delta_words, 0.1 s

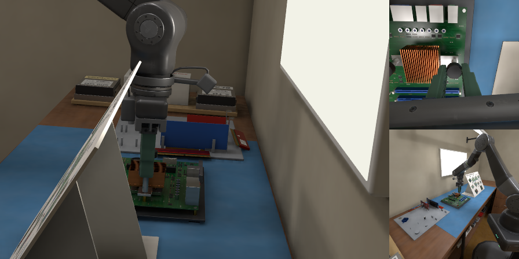R -53 332 991, -1 100 -1, 10 -1 -100, 22. Base. Camera 1171, 2 26 97, 100 -7 0

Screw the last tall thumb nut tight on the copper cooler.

R right 0 cw 26 close 13 B500500500
